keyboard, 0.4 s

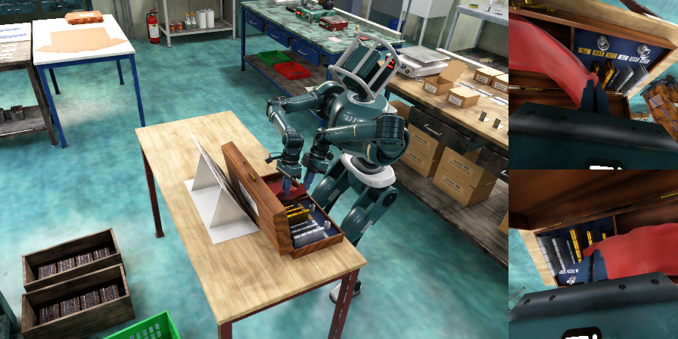R 142 923 1140, -7 97 -24, -43 19 88, 5. L 225 924 1178, -29 90 -33, 45 -18 -88, 3. Base. Camera 1066, 1 58 81, 100 -2 0

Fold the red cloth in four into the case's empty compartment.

R> d5 f1 s10 k1 z2 L> d5 s10 x3
